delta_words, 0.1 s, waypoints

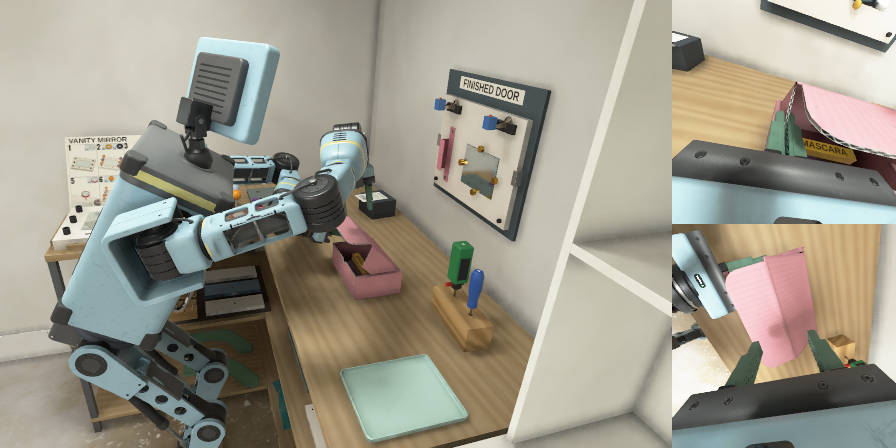R 78 484 1141, 18 98 3, 95 -18 25, 64. L 58 614 1245, 91 28 31, 33 -4 -94, 2. Base. Camera 1549, 2 43 90, 100 -4 0

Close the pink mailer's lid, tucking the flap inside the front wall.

R right 1 down 8 away 16 tipaway 1 ccw 3 tipleft 1 L down 3 near 1 tipnear 1 tipleft 1 close 2 B500500500
